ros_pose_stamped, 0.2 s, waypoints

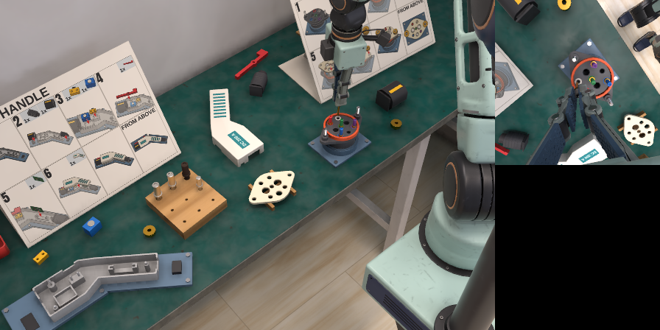R 495 -165 138, 0 0 -100, -91 41 0, 6. Base. Camera -213 609 1116, 53 -37 -76, -62 -79 -4
pose: {position: {x: 0.4949, y: -0.1648, z: 0.1380}, orientation: {x: -0.545, y: 0.838, z: 0.000, w: 0.001}}
gripper: {position: 0.0063}
base: {forward: 0.0000, left: 0.0000, turn_left: 0.000}

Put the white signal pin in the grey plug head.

pose: {position: {x: 0.4935, y: -0.1638, z: 0.1345}, orientation: {x: -0.546, y: 0.838, z: 0.000, w: -0.001}}
gripper: {position: 0.0000}
base: {forward: 0.0004, left: -0.0003, turn_left: -0.001}
